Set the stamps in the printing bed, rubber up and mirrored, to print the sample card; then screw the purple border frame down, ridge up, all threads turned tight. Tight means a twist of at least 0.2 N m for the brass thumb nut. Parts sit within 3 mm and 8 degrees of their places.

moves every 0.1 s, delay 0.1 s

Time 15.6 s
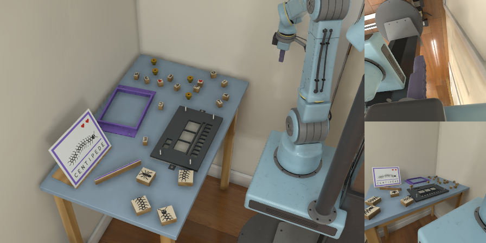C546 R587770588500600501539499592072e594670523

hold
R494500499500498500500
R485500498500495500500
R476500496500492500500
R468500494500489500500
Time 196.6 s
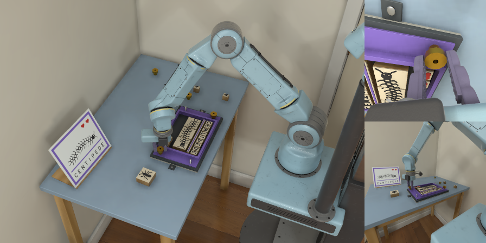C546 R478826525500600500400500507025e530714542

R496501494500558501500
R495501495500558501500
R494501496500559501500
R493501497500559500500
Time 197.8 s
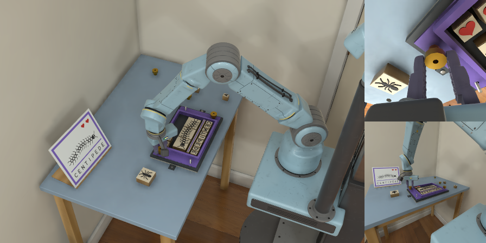C546 R472826523500600500590501544025e525714513

R499501508501559501500
R500501508501558500500
R502501508500559500500
R503500507500559501500
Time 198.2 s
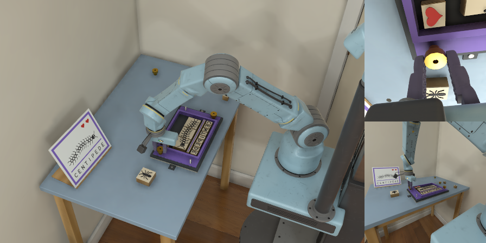C546 R472826526500600500591500460025e524716503

R504500506501558501500
R505500505501558500500
R504500503501544500500
R502500502501520501500
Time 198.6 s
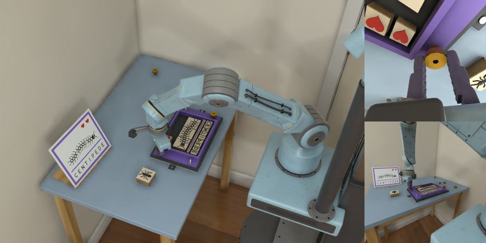C546 R473826528500600500530500405025e522720494

hold
hold
R500500501500500500510
hold
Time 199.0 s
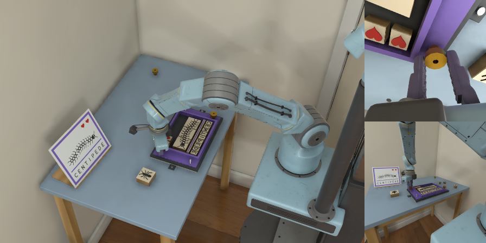C546 R474826528499600500521500402025e522721491

hold
hold
R500500500500498500500
R499500502500494500500
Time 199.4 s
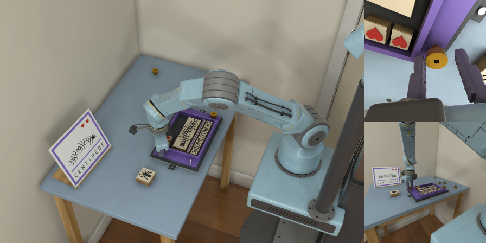C546 R474826528499600500522500402035e522721491

R497500502500486500500
R495500500500472500500
R495500498500459500500
R495500496500451499500
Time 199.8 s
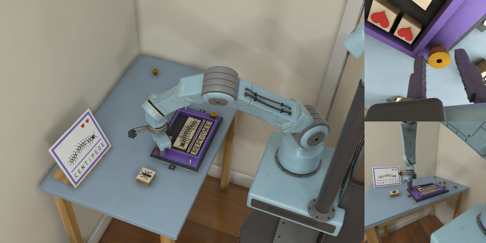C546 R472826528499600500550500414035e522720495

R495500494501447499500
R496500493500447500500
R497500493500446500500
R499500493500446500500
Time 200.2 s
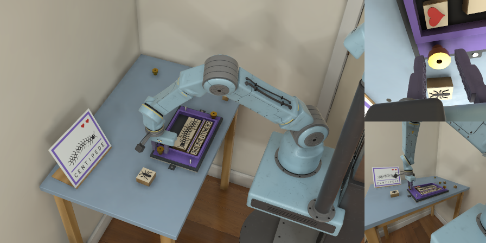C546 R471826526499600500597501476035e523717503

R501500492500447499500
R503500493500447499500
R503500493500446500500
R505500494500445500500
